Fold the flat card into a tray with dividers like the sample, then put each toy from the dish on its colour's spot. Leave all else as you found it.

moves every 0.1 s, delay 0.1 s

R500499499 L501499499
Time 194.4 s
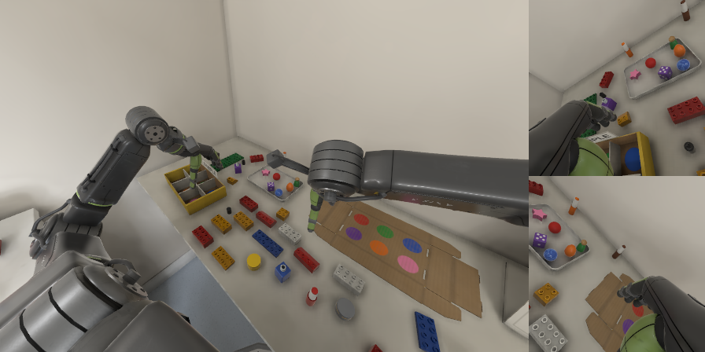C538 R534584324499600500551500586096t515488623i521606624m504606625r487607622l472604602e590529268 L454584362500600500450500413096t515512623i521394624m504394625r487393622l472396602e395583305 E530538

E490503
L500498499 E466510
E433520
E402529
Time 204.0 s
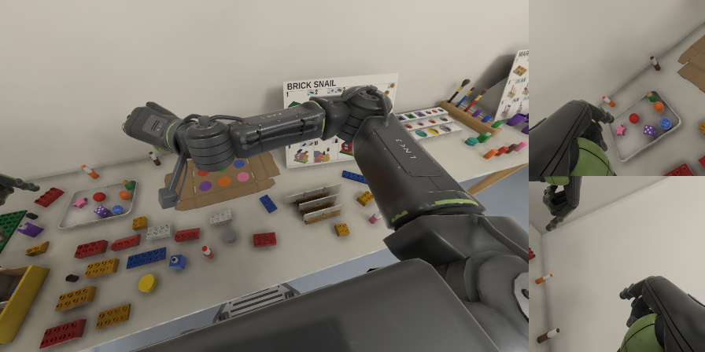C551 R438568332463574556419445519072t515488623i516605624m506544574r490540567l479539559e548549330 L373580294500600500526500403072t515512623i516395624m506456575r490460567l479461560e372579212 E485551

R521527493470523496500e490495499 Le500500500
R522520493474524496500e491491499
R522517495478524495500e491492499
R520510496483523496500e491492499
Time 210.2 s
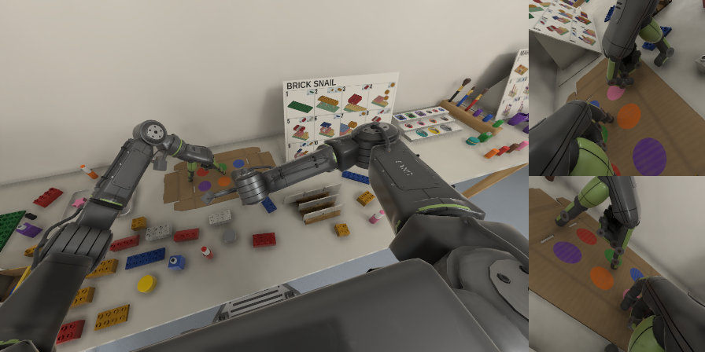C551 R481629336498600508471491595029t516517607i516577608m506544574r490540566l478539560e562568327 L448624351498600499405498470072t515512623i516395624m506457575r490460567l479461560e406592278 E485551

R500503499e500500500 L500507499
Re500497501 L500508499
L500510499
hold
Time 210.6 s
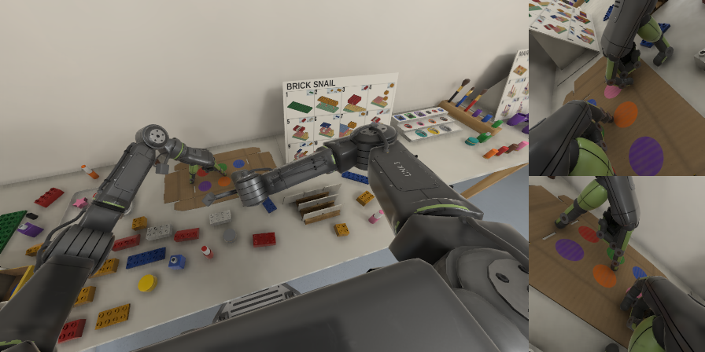C551 R481630337498600509470491595028t515517606i516577608m506544574r490540566l478539560e562568327 L448627352499600500405499470073t515513623i515394624m506457575r490460567l479461560e406593278 E485551

hold
L500512499i500501500
Rt501499501 L500514499t500498501
Rt501498501 Lt500497501
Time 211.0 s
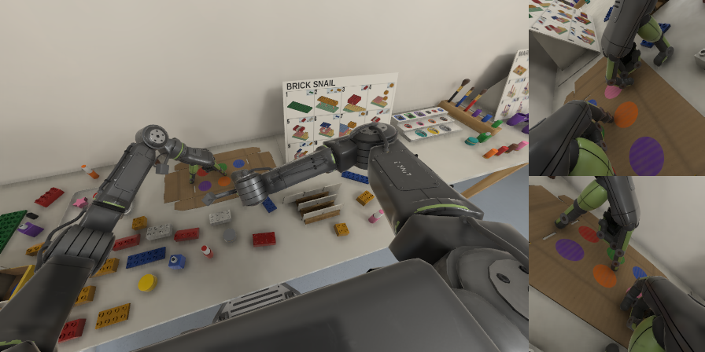C551 R481630337498600508470491595028t515517606i516577608m506544574r490540566l478539560e562568328 L448627352500600501404500470074t515514622i516394624m506457575r490460567l479461560e406593278 E485551

R501503500
L499514499498500503500t500496501
R501503500499500500500t502498500
Li499502501
Lt499495502
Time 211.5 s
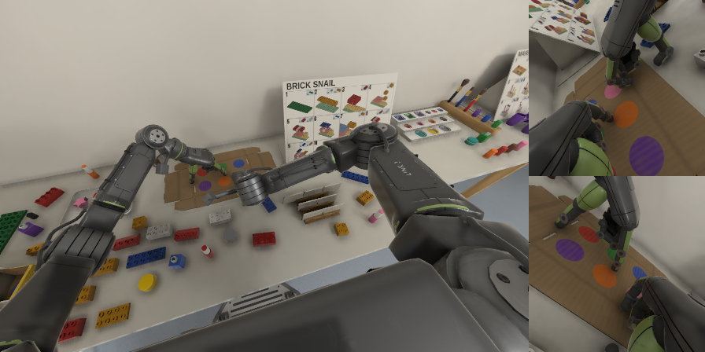C551 R481630337498600508470492595028t516517607i516577608m506544574r490540566l478539560e562568328 L448627352499600501404500471074t516514622i516393623m506457575r490460567l479461560e407593278 E485551

hold
Rt501497500 L500514499
R500503500
R499502505 L501514497t499494502i499502500
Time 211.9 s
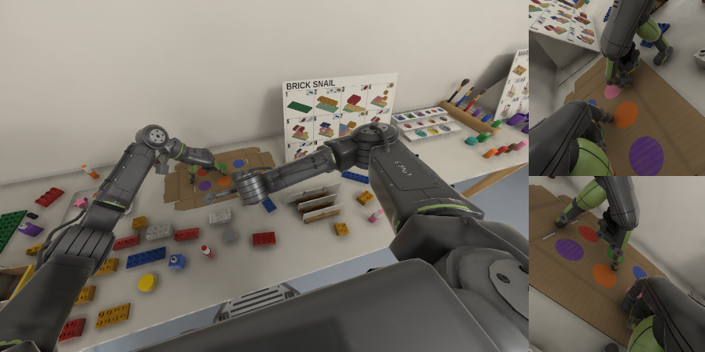C551 R481630337498600508470492595028t516517607i516577608m506544574r490540566l478539560e562568328 L448627352499600501404500471074t515514622i515394624m506457575r490460567l479461560e406593278 E485551

R498502509 L501514495
R498502510 L501514495
R498502508 Lt502494502i502503501
R499501505 Lt503493502i503504502
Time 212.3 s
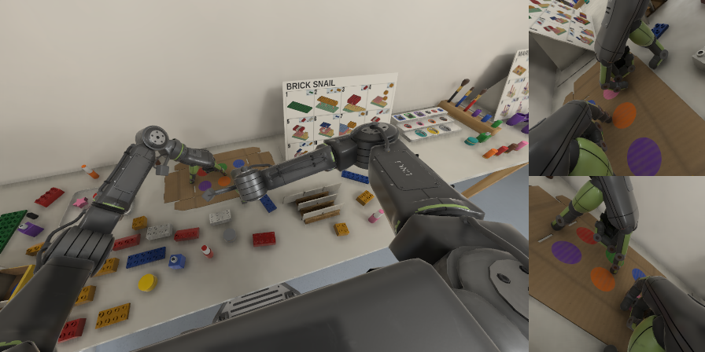C551 R480630340498600507470492595030t517515607i516577608m506544574r490540566l478539560e562568328 L448627351499600501404499470073t513513622i513393622m506457575r490460567l479461560e406594277 E485551

R500500503 Li503506502
R500499503t500501499 Lt504493502i504508503
R500498502t500502499 Li504510503
R500496502 Lt505492503i505511504
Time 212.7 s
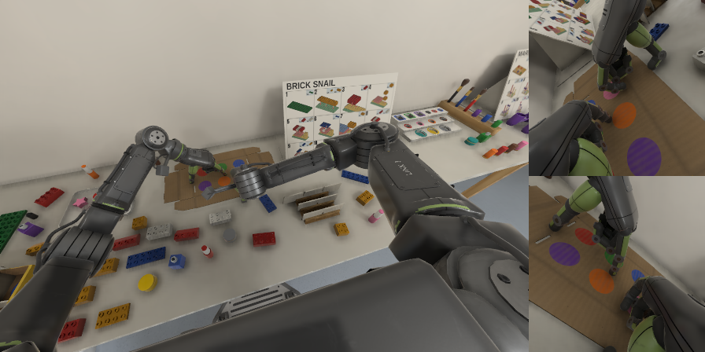C551 R480630340498600507470492595032t517514607i516577608m506544574r490540566l478539560e562567328 L448627351499600501405499470074t513514622i513393622m506457575r490460567l479461560e406594277 E485551

R500494503t499503499 Li505513504
R500495503 Li505515505
Rt499504498 Lt504491503
Lt505491503
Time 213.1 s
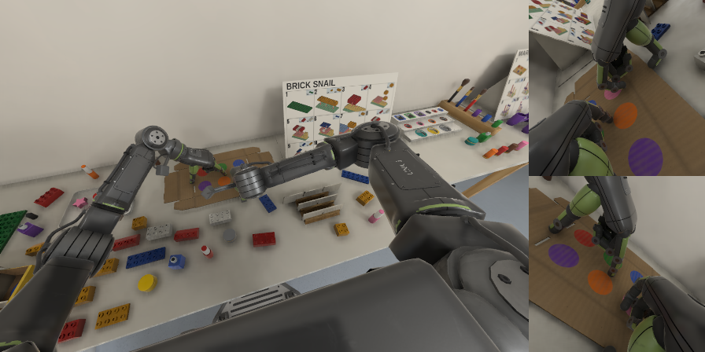C551 R480629340498600507470492595031t517514608i516577608m506544574r490540566l478539560e562567328 L448626352500600501405500470073t514514622i514395623m506457575r490460567l479461560e406594277 E485551

hold
Rt498504498
Lt504491503
Rt498504497
Li505513503
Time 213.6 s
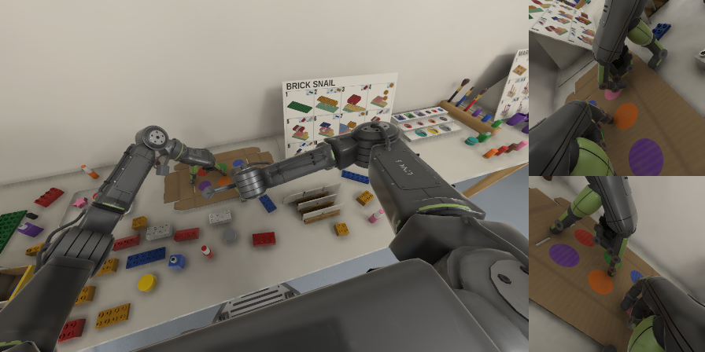C551 R480629340498600507470492595030t517515608i516577608m506544574r490540566l478539560e562567328 L448626352500600502405500470072t515513623i515396624m506457575r490460567l479461560e406594277 E485551

Rt498504497
Rt498504497 Lt505491503
R500497505
R499496506
